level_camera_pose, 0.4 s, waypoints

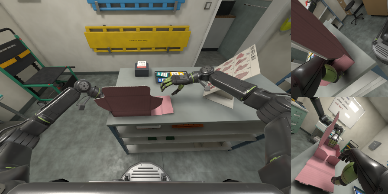R 140 428 419, -47 88 0, -88 -47 1, 66, tips 15 7 125, 21 87 125, 4 89 125, -13 89 122, -28 91 108. L -194 514 359, 6 99 13, -100 5 5, 4, tips 15 -36 124, 21 -55 126, 4 -55 124, -12 -54 120, -27 -55 109. Base. Head 0 49. Camera 1386, 0 75 66, 100 0 0
R535607355453588500412453501066t500500500i500500500m500500500r500500500l500500500 L452628340506599513400505505004t500500500i500500500m500500500r500500500l500500500 B500500500 E500500

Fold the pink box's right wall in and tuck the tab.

R547617357436576500424436500036t500515500i500485500m500484500r500484500l500481501 L452626338505595531400503507001t499472488i499517493m500505498r501503499 E501498
